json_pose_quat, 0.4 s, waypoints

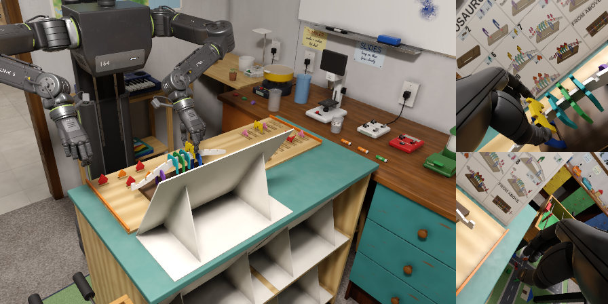R 519 -313 177, 0 0 -100, 100 1 0, 19, tips 13 24 105, 20 55 105, 5 55 105, -9 34 55, -19 34 49. L 572 -1 135, 0 -1 -100, -100 0 0, 29, tips 13 -9 105, 12 -65 106, 5 -36 56, -8 -35 50, -18 -34 45. Base. Camera 1406 -574 721, -65 57 -51, 64 77 4
{"right": {"position": [0.519, -0.313, 0.177], "rotation": [0.000, -0.705, -0.709, 0.001], "gripper": 0.019, "thumb": [0.013, 0.024, 0.105], "index": [0.020, 0.055, 0.105], "middle": [0.005, 0.055, 0.105], "ring": [-0.009, 0.034, 0.055], "little": [-0.019, 0.034, 0.049]}, "left": {"position": [0.572, -0.001, 0.135], "rotation": [0.001, 0.707, -0.707, 0.004], "gripper": 0.029, "thumb": [0.013, -0.009, 0.105], "index": [0.012, -0.065, 0.106], "middle": [0.005, -0.036, 0.056], "ring": [-0.008, -0.035, 0.050], "little": [-0.018, -0.034, 0.045]}, "base": [0.000, 0.000, 0.000]}

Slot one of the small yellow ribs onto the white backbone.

{"right": {"position": [0.519, -0.312, 0.177], "little": [-0.018, 0.034, 0.049]}, "left": {"position": [0.573, -0.001, 0.125], "rotation": [0.001, 0.706, -0.708, 0.006], "gripper": 0.014, "thumb": [0.012, -0.015, 0.105], "index": [0.013, -0.058, 0.105], "little": [-0.018, -0.034, 0.046]}}
